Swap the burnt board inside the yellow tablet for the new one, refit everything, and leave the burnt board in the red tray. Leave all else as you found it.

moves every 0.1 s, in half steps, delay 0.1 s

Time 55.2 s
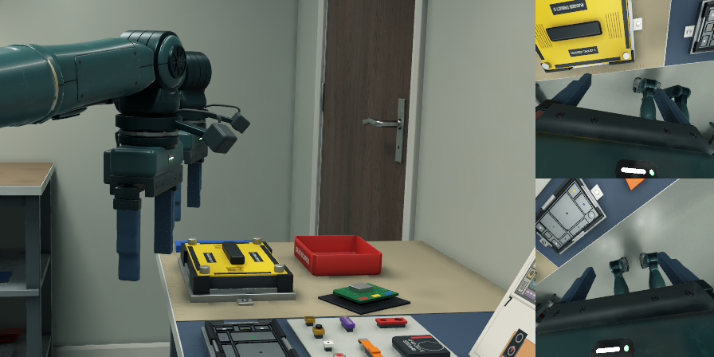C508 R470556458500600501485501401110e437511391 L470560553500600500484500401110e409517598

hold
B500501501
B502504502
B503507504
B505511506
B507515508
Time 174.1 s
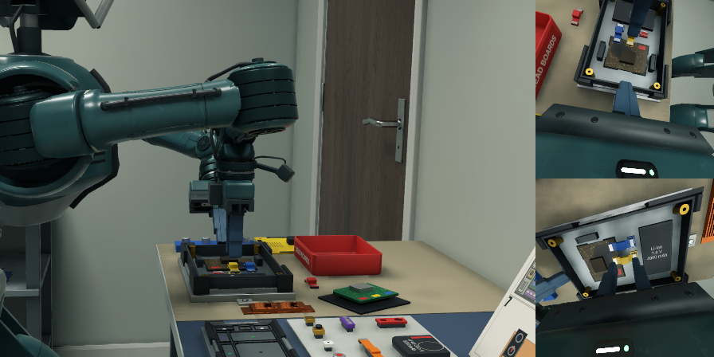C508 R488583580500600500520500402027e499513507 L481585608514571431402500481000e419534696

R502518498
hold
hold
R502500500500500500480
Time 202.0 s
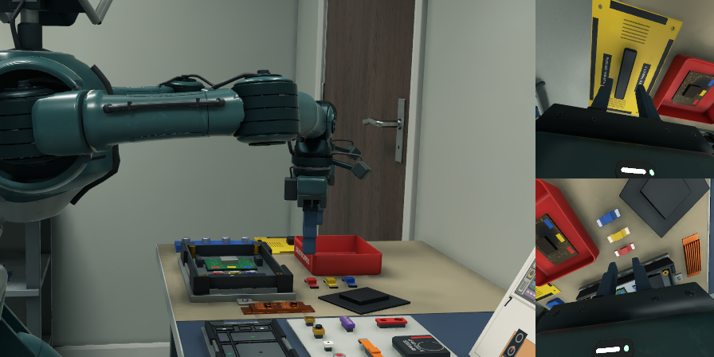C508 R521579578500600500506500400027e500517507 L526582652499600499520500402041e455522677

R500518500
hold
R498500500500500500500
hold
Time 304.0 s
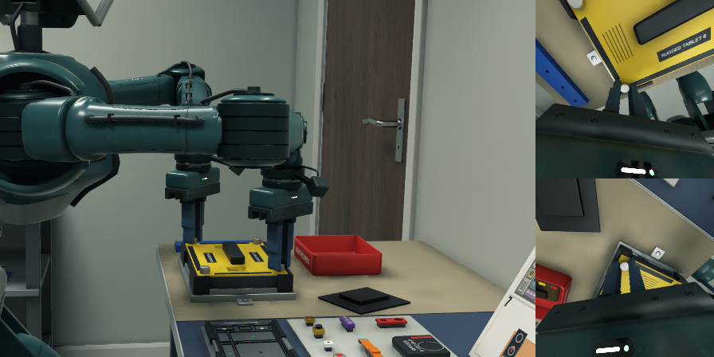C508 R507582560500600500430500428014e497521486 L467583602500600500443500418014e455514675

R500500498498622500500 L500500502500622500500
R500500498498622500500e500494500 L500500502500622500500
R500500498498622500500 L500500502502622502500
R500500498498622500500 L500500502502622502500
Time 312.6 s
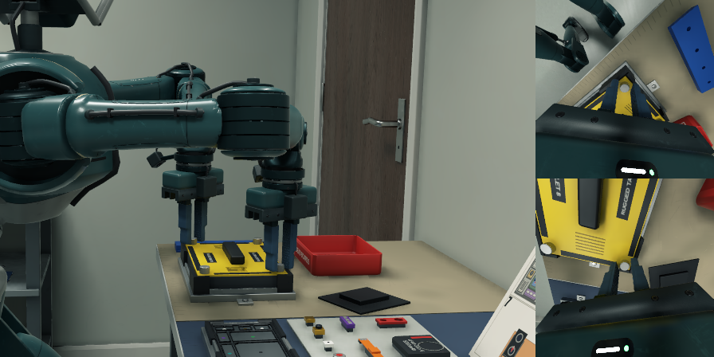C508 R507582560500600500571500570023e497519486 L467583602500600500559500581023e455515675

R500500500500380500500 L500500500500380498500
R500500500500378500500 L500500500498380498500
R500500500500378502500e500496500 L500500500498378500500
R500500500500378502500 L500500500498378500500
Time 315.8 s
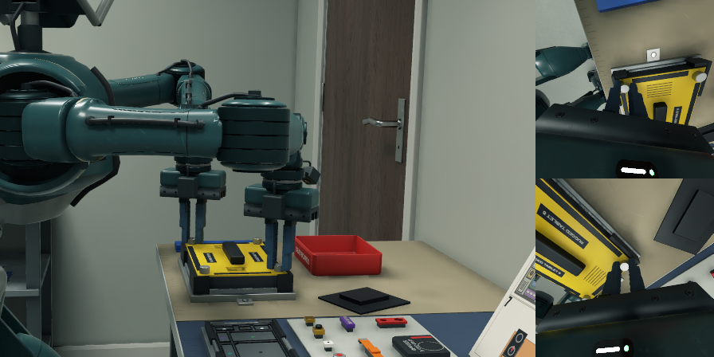C508 R507582560500600500593500464015e497522486 L467583602500600500598500480014e455513675

R500500500500620498500 L500498500502620502500
R500500500500620498500 L500498500502620502500e502496496
R500500500500622500500 L500498500502622502500
R500500500500622500500 L500498500502622502500
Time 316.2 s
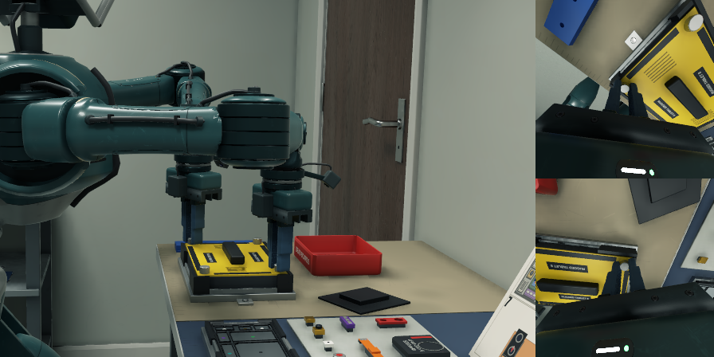C508 R507582560500600500542500409015e497521486 L468583602500600500557500418014e455514675

R500500500500622500500 L498498500502622502500
R500500500498622500500 L498498500502622502500e500494502
R500500500498622500500 L500498500502622502500
R500500498500622500500e500496502 L500498502502622502500
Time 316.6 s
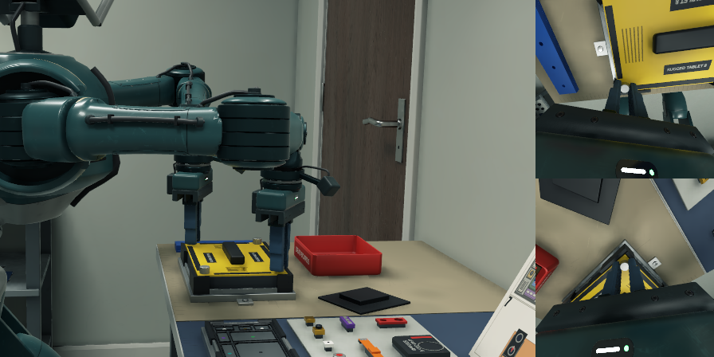C508 R507582560500600500457500410015e497522486 L467583602500600500473500404014e455514675

R500500498500622498500 L500498502502622502500
R500500498498622498500 L498498500502622500500
R502500498498622500500 L500498500502620500500e500498502
R500500498500622500500e500494502 L500498502502622502500
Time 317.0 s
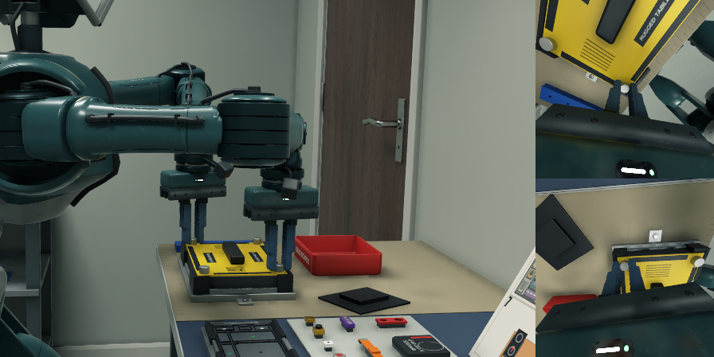C508 R507582560500600500403500475015e497521486 L467583602500600500409500459014e455515675

R500500498500622500500 L500498502502622502500
R500500498500622500500 L500498502502622502500
R500500498498622500500 L500498502502622500500e500498498
R500500498498622500500 L500498500502622500500
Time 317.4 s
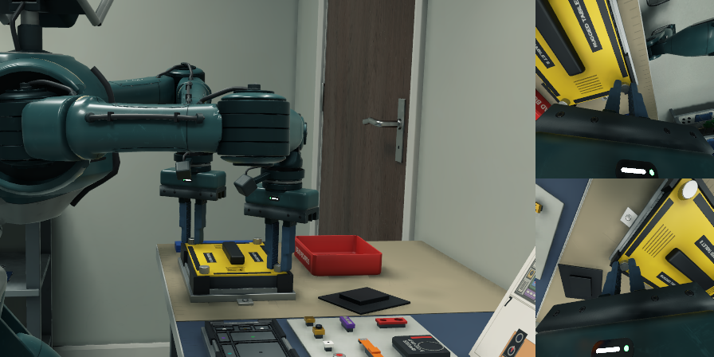C508 R507582560500600501419499558015e497521486 L467583602500600500410500544014e455515675

R500500498498622500500e500492502 L500498500502622502500
R500500500498622500500 L500498500502622502500
R500500500498620500500 L500498500502620502500e500496502
R500500500498620498500 L500498500502622502500
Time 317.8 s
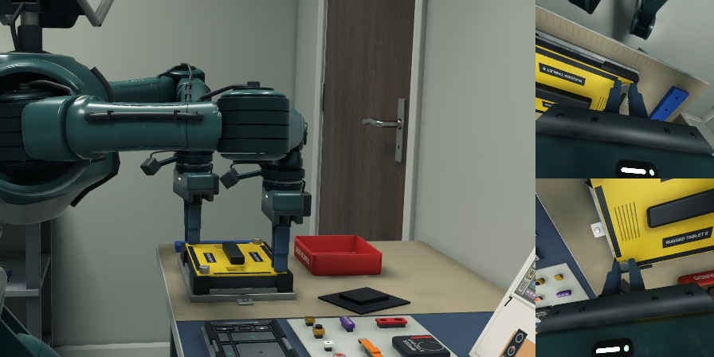C508 R507582560500600500493500600015e497520486 L467583602500600500476500597014e455515676

R500500500498622498500 L500498500502622502500
R500500500500622500500 L500498500502622500500e502498496
R500500500500622500500 L500498500500622500500
R500500500500614500510e500492502 L500498500500614500510
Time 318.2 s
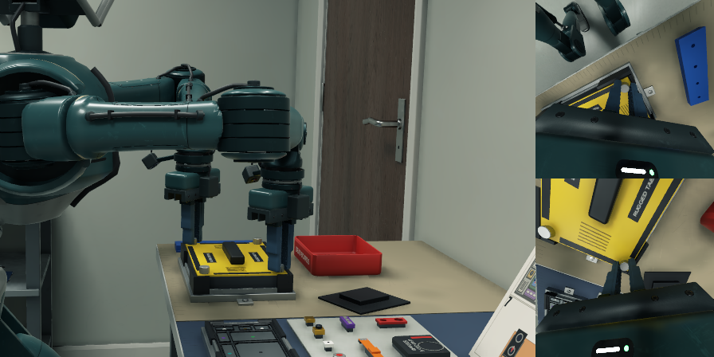C508 R507582560500600500572500570015e497519486 L467583602500600500559500581014e455515676

R500500500500574500508 L500498500500572500509
L500498500502528500500
hold
R500500500500492500500 L500500500500492500500
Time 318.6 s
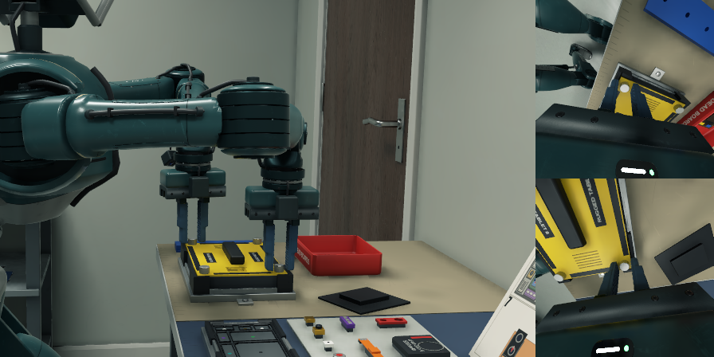C508 R507582560500600500598500522023e497518486 L467583602500600500592500539023e455515676

R500500500500452500500 L500500500498452500500
R500500500500406500500 L500500500498408500500e498496502
R500500500500384500500 L500500500500382500500
R500500500500380500500 L500500500500378498500
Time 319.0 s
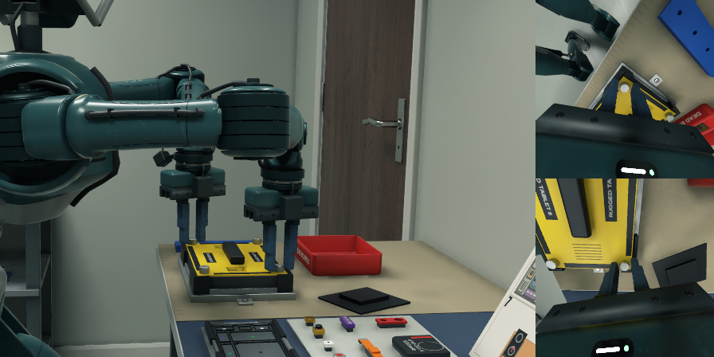C508 R507582560500600500585500553023e497519486 L467583602500600500575500566023e455515676

R500500500500378500500 L500502500500378498500
R500500500500378500500 L500500500500378498500e502496496
R500500500500378500500 L500500500500378498500
R500500500500378502500 L500500500498378498500
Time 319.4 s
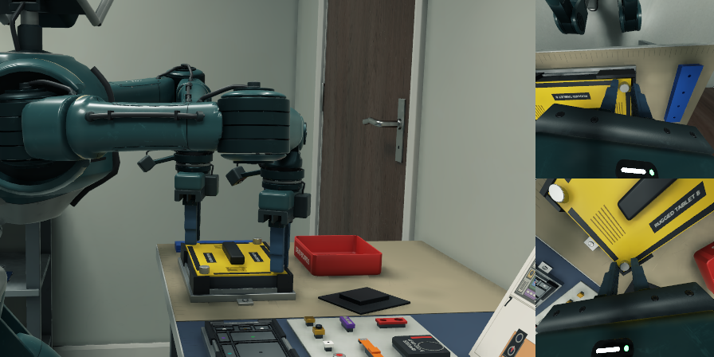C508 R507582560500600500514500599023e497520486 L467583602500600500497500600023e455515675

R500500500500378502500 L500500500498378500500e498498502
R500500500500378500500e500496502 L500500500498380500500
R500500500502378500500 L500500500500380498500
R500498500500378500500 L500500500500378498500
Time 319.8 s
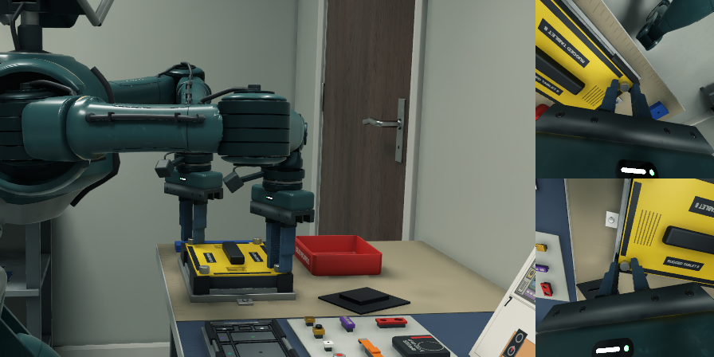C508 R507582560500600500433500574023e497520486 L467583602500600500422500562023e455515676

R500500500500378500500 L500500500500378500500e502496496
R500500500500378502500 L500500500498378500500
R500500500500380502500 L500500500500378498500
R500500500500380500500 L500500500500378498500
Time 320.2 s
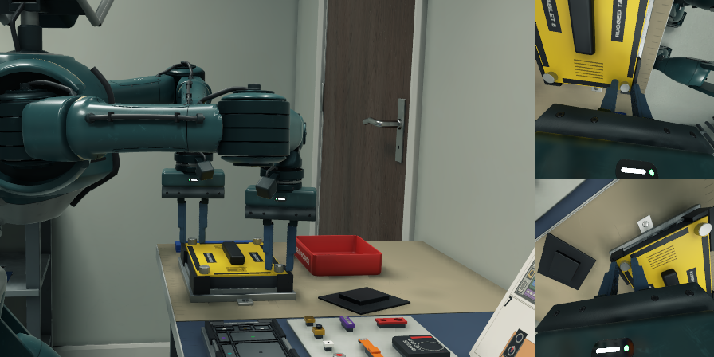C508 R507582560500600500400500496023e497521486 L467583602500600500402500479023e455514675

R500500500502378500500 L500500500498380498500e498496502
R500500500500378500500 L500500500498378498500
R500500500500378500500 L500500500498378500500
R500500500500378502500e500496502 L500500500498378500500e500498498
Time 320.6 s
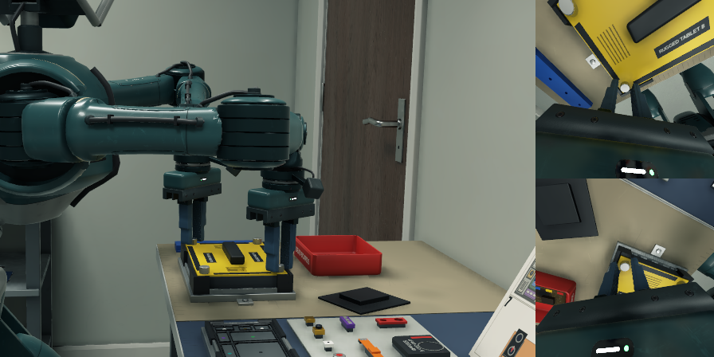C508 R507582560500600500439500421023e497522486 L467583602501600500453500412023e455514675

R500500500500378502500 L500500500500378500500
R500500500500378500500 L500500500500380498500
R500500500500378500500 L500500500500378498500e500496502
R500500500500380500500 L500500500498378498500
